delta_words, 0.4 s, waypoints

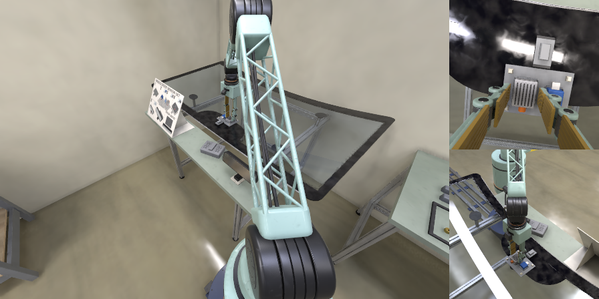R 41 653 1047, 0 100 0, -66 0 75, 54. Camera 683, 0 69 73, 100 0 0

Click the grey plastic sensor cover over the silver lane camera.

R left 56 up 26 near 131 ccw 11
